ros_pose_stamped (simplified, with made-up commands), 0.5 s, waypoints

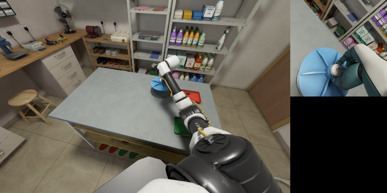R 543 -517 969, 0 0 -100, 87 -49 0, 13, tips 14 27 124, 15 66 125, 7 44 70, -10 40 62, -21 40 56. Base. Head -33 45. Camera 74 -50 1460, 57 -38 -73, -54 -84 1
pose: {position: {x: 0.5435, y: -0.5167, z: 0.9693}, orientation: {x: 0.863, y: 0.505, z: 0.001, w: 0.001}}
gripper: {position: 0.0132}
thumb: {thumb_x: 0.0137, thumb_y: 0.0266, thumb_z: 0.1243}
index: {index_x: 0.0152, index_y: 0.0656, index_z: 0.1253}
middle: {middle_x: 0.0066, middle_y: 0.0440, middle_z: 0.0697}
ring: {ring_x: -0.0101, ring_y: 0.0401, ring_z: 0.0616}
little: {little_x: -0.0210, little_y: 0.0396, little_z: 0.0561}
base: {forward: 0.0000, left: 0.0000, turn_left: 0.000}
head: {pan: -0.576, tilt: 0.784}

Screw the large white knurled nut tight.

pose: {position: {x: 0.5430, y: -0.5154, z: 0.9697}, orientation: {x: 0.999, y: -0.032, z: 0.000, w: 0.003}}
gripper: {position: 0.0000}
thumb: {thumb_x: 0.0178, thumb_y: 0.0435, thumb_z: 0.1193}
index: {index_x: 0.0177, index_y: 0.0484, index_z: 0.1198}
middle: {middle_x: 0.0066, middle_y: 0.0440, middle_z: 0.0653}
ring: {ring_x: -0.0100, ring_y: 0.0411, ring_z: 0.0574}
little: {little_x: -0.0212, little_y: 0.0402, little_z: 0.0526}
base: {forward: -0.0001, left: 0.0000, turn_left: 0.000}
